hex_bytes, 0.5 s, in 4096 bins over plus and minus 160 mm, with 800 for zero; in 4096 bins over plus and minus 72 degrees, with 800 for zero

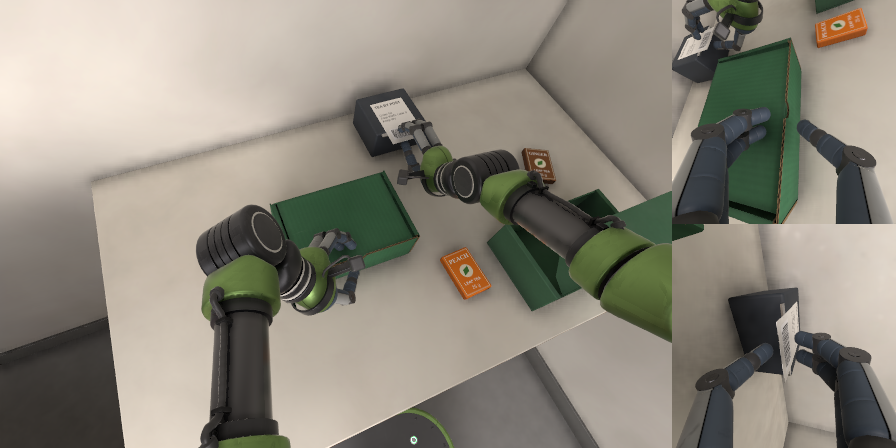R 184 559 504, -34 26 90, -9 -97 25, 24, tips 0 -21 145, 12 20 147, -12 20 147. L 57 552 226, 51 68 53, 34 41 -85, 31, tips 0 23 145, 12 -23 146, -12 -27 147. Base. Camera 636, 6 88 47, 100 -6 0

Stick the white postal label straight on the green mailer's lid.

8008068037FA8027FEE778008528008007AF7FD8007B57FD800800800800800800C68800800800800800800800800800800800800
